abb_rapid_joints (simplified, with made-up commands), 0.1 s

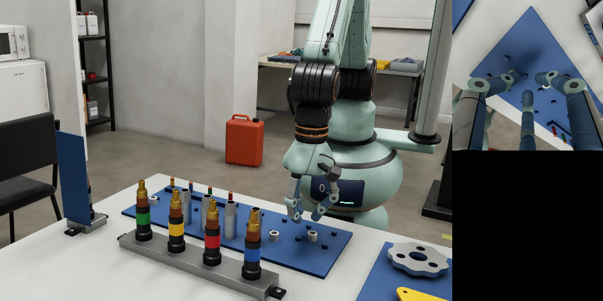R joints 1 25 106 0 41 79, 468 -9 82, 1 0 -100, 16 -99 0, 25, tips 0 -21 146, 17 11 146, -18 11 147. Torso joints 277. Base. Camera 1252 136 469, -88 -35 -32, -37 93 2
MoveAbsJ [1.1,24.8,105.8,0.2,41.1,79.5], v10, fine, tool0;
g_MoveTo 25.5;
Set_thumb [0.0,-20.6,146.3];
Set_index [17.4,11.0,146.2];
Set_middle [-18.0,10.7,146.7];
Set_torso [276.6];
Set_base [0.0,0.0,0.0];

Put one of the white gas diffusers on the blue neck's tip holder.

MoveAbsJ [-0.1,25.0,111.8,0.2,35.6,70.1], v300, fine, tool0;
g_MoveTo 25.3;
Set_thumb [0.0,-20.7,146.3];
Set_index [16.9,10.9,146.2];
Set_middle [-17.3,11.3,146.7];
Set_base [-0.1,0.1,0.0];
